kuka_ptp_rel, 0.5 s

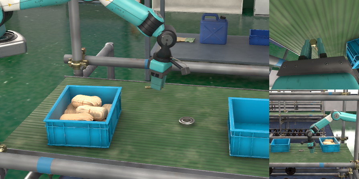R joints 37 71 61 -4 58 -155, 685 -428 60, -10 13 -99, -85 -53 2, 20. Torso joints 699. Camera -175 -1666 698, 48 78 -40, 85 -53 -2

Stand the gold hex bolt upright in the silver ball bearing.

PTP_REL {A1 -1.65, A2 -6.27, A3 11.95, A4 20.04, A5 -30.41, A6 -1.49}
GRIP(0.4)
